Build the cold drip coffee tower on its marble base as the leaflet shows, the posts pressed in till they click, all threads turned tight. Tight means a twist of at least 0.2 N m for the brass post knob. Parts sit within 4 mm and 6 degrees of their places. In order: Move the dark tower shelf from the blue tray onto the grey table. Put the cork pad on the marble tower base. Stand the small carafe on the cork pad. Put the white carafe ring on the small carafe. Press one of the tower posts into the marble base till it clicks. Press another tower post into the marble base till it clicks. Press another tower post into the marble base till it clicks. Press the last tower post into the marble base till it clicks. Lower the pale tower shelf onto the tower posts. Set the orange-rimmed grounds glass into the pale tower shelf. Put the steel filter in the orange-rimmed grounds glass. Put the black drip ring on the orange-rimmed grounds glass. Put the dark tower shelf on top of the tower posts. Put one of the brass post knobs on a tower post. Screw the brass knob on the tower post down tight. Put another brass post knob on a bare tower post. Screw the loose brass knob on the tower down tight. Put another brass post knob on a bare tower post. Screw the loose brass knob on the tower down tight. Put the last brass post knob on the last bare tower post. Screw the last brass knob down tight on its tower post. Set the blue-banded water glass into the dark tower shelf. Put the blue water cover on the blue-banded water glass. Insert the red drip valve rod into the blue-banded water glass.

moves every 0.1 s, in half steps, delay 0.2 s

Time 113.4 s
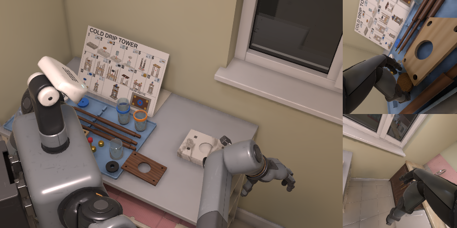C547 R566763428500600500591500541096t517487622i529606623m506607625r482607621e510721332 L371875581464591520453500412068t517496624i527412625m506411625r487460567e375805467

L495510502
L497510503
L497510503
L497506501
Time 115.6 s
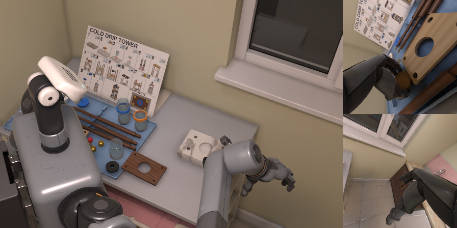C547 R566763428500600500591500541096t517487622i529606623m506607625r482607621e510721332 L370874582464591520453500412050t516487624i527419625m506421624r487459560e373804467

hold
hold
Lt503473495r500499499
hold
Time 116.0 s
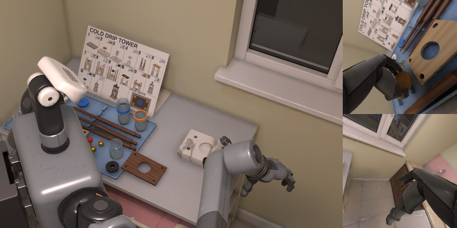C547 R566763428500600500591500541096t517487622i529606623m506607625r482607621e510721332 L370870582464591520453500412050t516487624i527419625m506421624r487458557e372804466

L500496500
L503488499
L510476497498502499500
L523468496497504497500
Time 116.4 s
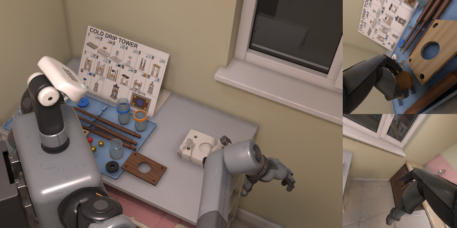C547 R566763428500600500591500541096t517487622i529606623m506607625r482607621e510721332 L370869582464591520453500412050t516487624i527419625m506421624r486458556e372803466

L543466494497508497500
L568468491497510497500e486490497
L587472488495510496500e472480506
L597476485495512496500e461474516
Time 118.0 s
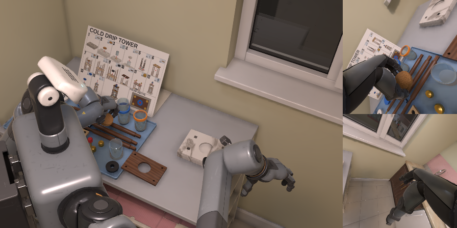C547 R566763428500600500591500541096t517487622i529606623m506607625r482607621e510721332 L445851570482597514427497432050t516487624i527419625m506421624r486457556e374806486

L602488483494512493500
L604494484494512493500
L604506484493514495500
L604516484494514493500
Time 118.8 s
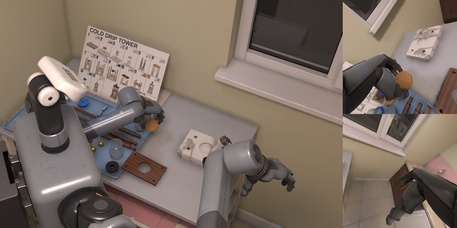C547 R566763428500600500591500541096t517487622i529606623m506607625r482607621e510721332 L491853563491599508415497447050t516487624i527419625m506421624r486457556e401813500

L599532484494512493500
L599532484496512494500
L602532483496512494500
L602532483494512493500
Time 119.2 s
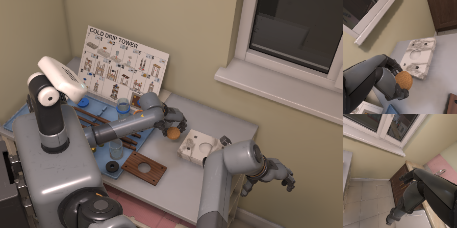C547 R566763428500600500591500541096t517487622i529606623m506607625r482607621e510721332 L516861559496600505410498457050t516487624i527419625m506421624r486457556e418813505

L596530483494512493500
L582526484496510494500
L565520488498508495500
L542512493497506497500
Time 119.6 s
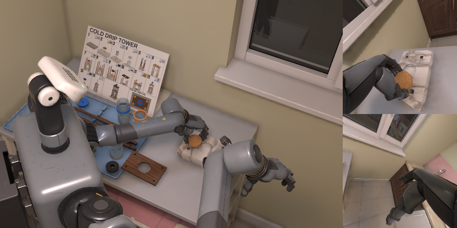C547 R566763428500600500591500541096t517487622i529606623m506607625r482607621e510721332 L535867556499600501407500464050t516487624i527419625m506421624r486457556e435809508

L521508496499504497500
L507504499
hold
hold
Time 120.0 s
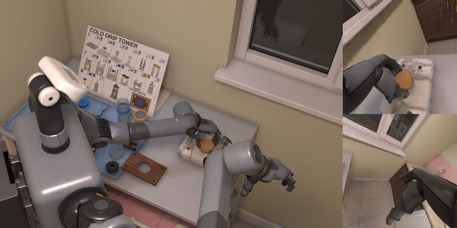C547 R566763428500600500591500541096t517487622i529606623m506607625r482607621e510721332 L543870555501600500405501467050t516487624i527419625m506421624r486457556e441806509

hold
L498512506498498499500
L495524511497498501500
L496520509
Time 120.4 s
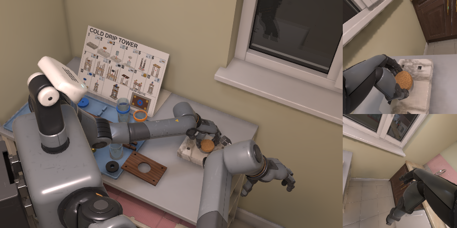C547 R566763428500600500591500541096t517487622i529606623m506607625r482607621e510721332 L543871555501600499406501467050t516487624i527419625m506421624r486457556e442806509

L498510504
L500508500
L501506498
hold
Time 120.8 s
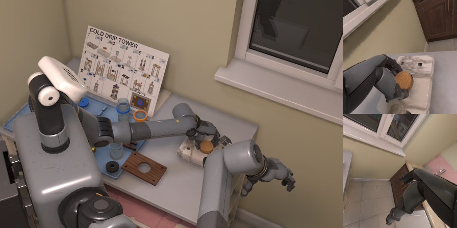C547 R566763428500600500591500541096t517487622i529606623m506607625r482607621e510721332 L543874556501600499406500466050t516487624i527419625m506421624r486457556e443805510

hold
L500500500t503479497i499511499m500510498
Lt501493500i500504500m500504500
Lt500501500i500499500m500499500
Li500499500m500499500
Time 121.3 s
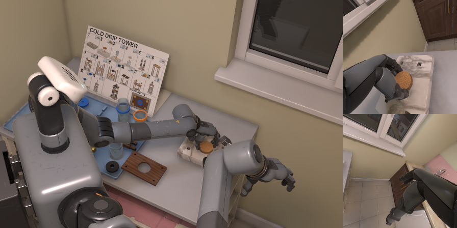C547 R566763428500600500591500541096t517487622i529606623m506607625r482607621e510721332 L543875556501600499406500466051t517488624i527419625m506421625r486457556e443805509

Lt500501500i500498500m500498500
Lt500502500i500498500m500498500
Lt500505500i501494500m500494500r500501502
Lt500509500i501492500m500489500r500501505
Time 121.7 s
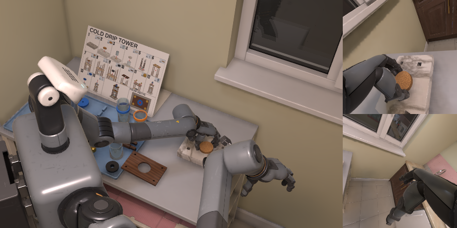C547 R566763428500600500591500541096t517487622i529606623m506607625r482607621e510721332 L543875556501600499406500466055t516490624i527417625m506419625r486457556e443805509

Lt500507500m500492500r500500506
Lt500503500r500501505
Lr500501505
Lr500501504
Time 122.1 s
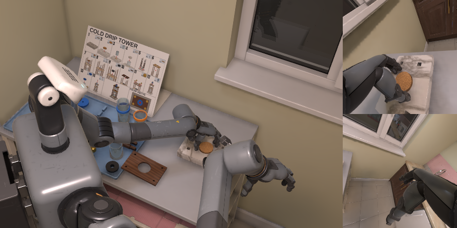C547 R566763428500600500591500541096t517487622i529606623m506607625r482607621e510721332 L543875556501600499406500467072t516498624i528409625m506409625r487458562e443805509

hold
L499492502r500500502
L497482501
L496468500499498502500
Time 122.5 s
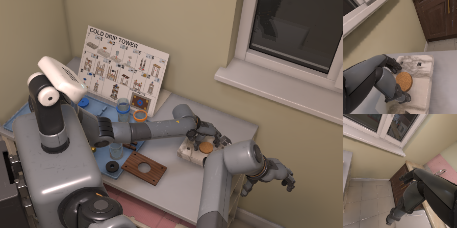C547 R566763428500600500591500541096t517487622i529606623m506607625r482607621e510721332 L543874556501600499406500467071t516497624i528409625m506409625r487459566e443805510

L492454499499494502500
L477446499500490500500
L456446497500486500500
L432456498500480500500
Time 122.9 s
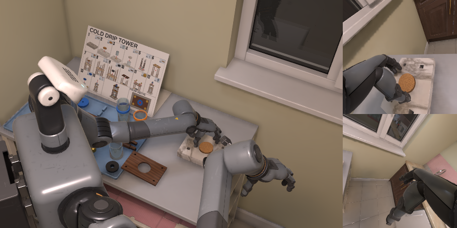C547 R566763428500600500591500541096t517487622i529606623m506607625r482607621e510721332 L540865556500600499407500463071t516497624i528409625m506409625r487459567e438807509

L415466496500478500500
L403472495501476503500
L398474497501474503500
L398478495499474502500e415510476
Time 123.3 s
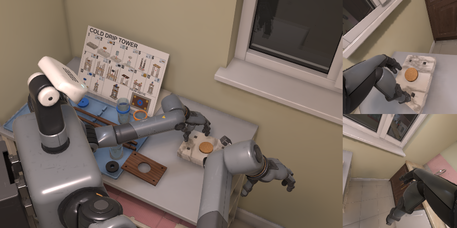C547 R566763428500600500591500541096t517487622i529606623m506607625r482607621e510721332 L523856555501600500414500448071t516497624i528409625m506409625r487459567e423813503

L398478495499474502500e414504478
L396480494499474502500e422502464
L396482494499472502500e426500459
L396490494499472502500e421492466
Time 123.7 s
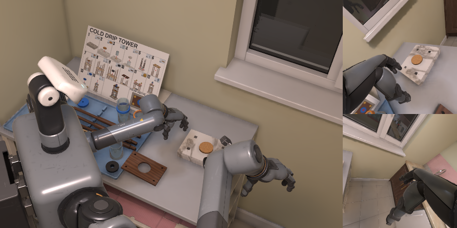C547 R566763428500600500591500541096t517487622i529606623m506607625r482607621e510721332 L504852554501600500425501434071t516497624i528409625m506409625r487459567e405815495

L396500494501474503500e418484469
L396514494501474503500e426482455
L396526494499474502500e425476456
L398532495500474500500e425470463
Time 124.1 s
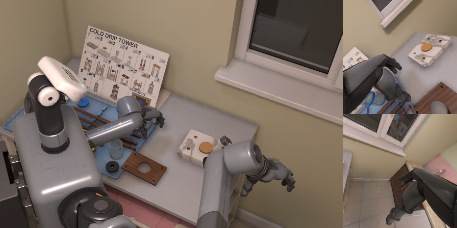C547 R566763428500600500591500541096t517487622i529606623m506607625r482607621e510721332 L478851553500600501441501419071t516497624i528409625m506409625r487459567e388812487

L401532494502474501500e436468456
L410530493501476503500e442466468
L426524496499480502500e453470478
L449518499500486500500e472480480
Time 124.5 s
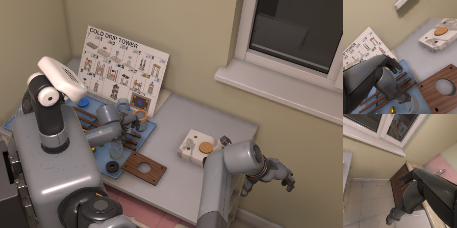C547 R566763428500600500591500541096t517487622i529606623m506607625r482607621e510721332 L459857551500600501456501410071t516497624i528409625m506409625r487459567e372805478

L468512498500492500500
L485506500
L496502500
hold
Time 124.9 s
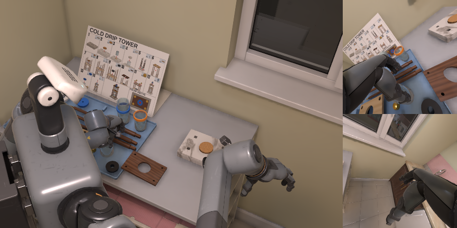C547 R566763428500600500591500541096t517487622i529606623m506607625r482607621e510721332 L449860551499600501464500407071t516497624i528409625m506409625r487459567e368802475

hold
L496498500500496500500
L489496500500490500500
L482492501500484500500e494496498
L477488504500480500500e486490507
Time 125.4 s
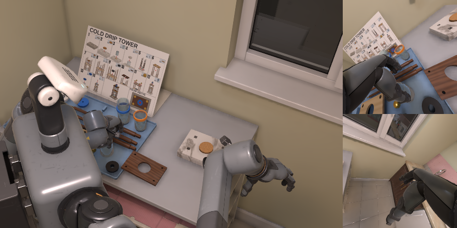C547 R566763428500600500591500541096t517487622i529606623m506607625r482607621e510721332 L448860551499600501467501406071t516497624i528409625m506409625r487459567e369802473

L472490504500476500500e492494499
L472494504500474500500e497496497
L478502502500474500500e497498503
L484512502499478502500e503502503
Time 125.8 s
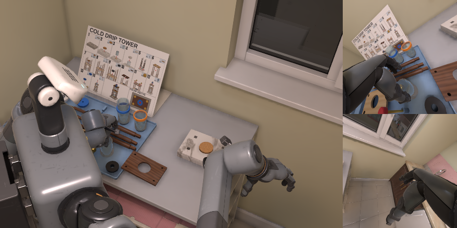C547 R566763428500600500591500541096t517487622i529606623m506607625r482607621e510721332 L442858552500600501485501401071t516497624i528409625m506409625r487459567e367801473

L488516502499484502500e506504502
L493512501500490500500e500500506
L497506501
hold
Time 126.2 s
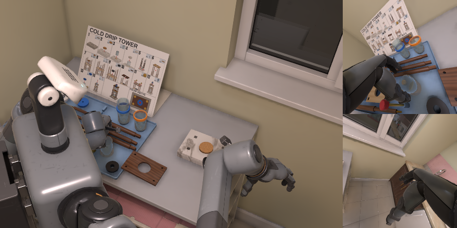C547 R566763428500600500591500541096t517487622i529606623m506607625r482607621e510721332 L440860552499600500497500400071t516497624i528409625m506409625r487459567e367801474

L500500500500500500500
hold
L500502500
L500512500
L501526498
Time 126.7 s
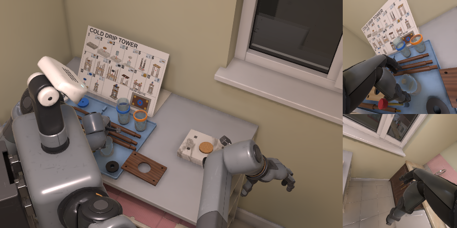C547 R566763428500600500591500541096t517487622i529606623m506607625r482607621e510721332 L439861552499600500498500400071t516497624i528409625m506409625r487459567e367801474

L501534498
L500534500498500499500
L502526501
L500516500
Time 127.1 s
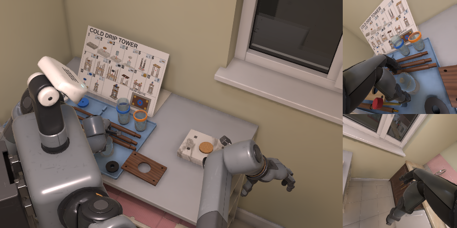C547 R566763428500600500591500541096t517487622i529606623m506607625r482607621e510721332 L439867552499600500498500400071t516497624i528409625m506409625r487459567e368802474

L501508498
hold
hold
hold
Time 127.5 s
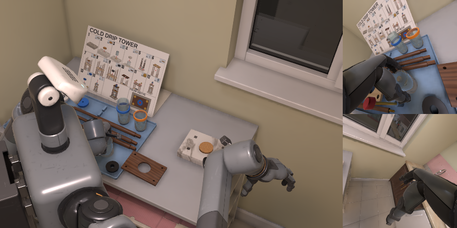C547 R566763428500600500591500541096t517487622i529606623m506607625r482607621e510721332 L440870552499600500498500400071t516497624i528409625m506409625r487459567e369802474

Lt500496500i500505500m500505500
Lt500491500i499510500m500511500
Lt500490500i499511500m500512500
Lt500490500i499511500m500512500
Lt500491500i499511500m500501500
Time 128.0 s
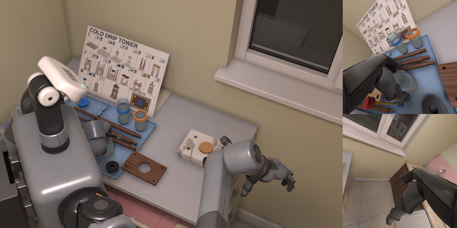C547 R566763428500600500591500541096t517487622i529606623m506607625r482607621e510721332 L440869552500600500498500400059t516492624i527416625m506416625r487459567e369802474

Lt500501500i500501500m500501500
Lt501494499i500501499m500503498r500500498
Lt502487498i500504499m500507498r500500497
L500498500t502485498i500506499m500507498
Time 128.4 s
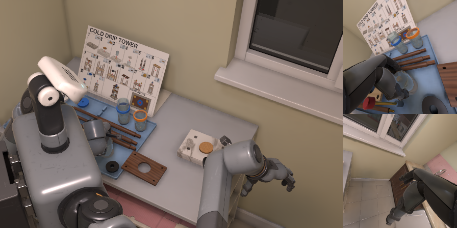C547 R566763428500600500591500541096t517487622i529606623m506607625r482607621e510721332 L440869552499600500498500400051t516489624i526421625m506421625r487459567e369802474

L500494500t501484498i499509499m500509499r500500497
L506484500500502500500i499510499m500510498r500500497
L519474501500508500500
L536466502500514500500t501484498r500500497e498502525
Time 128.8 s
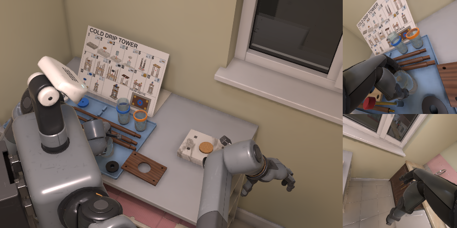C547 R566763428500600500591500541096t517487622i529606623m506607625r482607621e510721332 L440869552499600500498500400048t517487624i526422625m506422625r487459563e369802474

L552456500500520500500e503504536
L566448501500524500500e512508544
L577446501500528500500m500509498r500499497e520512551
L584450502500530500500
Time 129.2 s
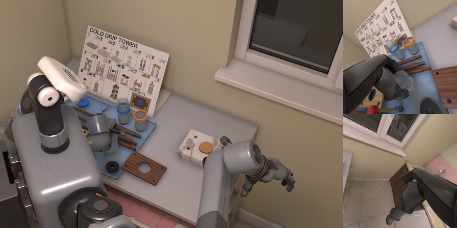C547 R566763428500600500591500541096t517487622i529606623m506607625r482607621e510721332 L451859552499600500483500401048t517487624i526422625m506423624r487459560e370803481

L588456501500532500500
L592464501498532499500
L594474502498532499500r500499499
L596482503500532500500
